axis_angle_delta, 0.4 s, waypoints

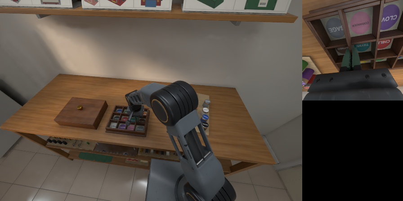R 412 320 938, -1 0 -100, 0 100 0, 4. Base. Camera 18 176 1569, 66 8 -75, 13 -99 0

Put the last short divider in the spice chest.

position: 0.0 -0.1 -0.2; rotation: -0.31 0.90 0.31 0.1; gripper: 0.0
base: 0.0 0.0 0.0
